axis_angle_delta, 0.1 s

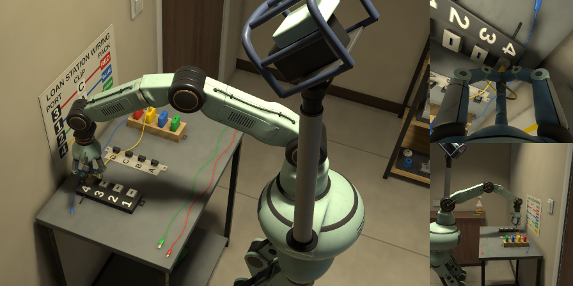R 623 162 65, 0 0 -100, 100 -2 0, 1, tips 0 -8 131, 7 4 131, -7 4 131. Base. Camera -127 1180 1435, 22 -67 -70, -93 -36 5

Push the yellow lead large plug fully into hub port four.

position: 0.0 0.0 -0.2; gripper: 0.0; thumb: 0.0 0.6 -0.4; index: -0.7 -0.4 -0.5; middle: 0.8 -0.4 -0.5
base: 0.0 0.0 0.0
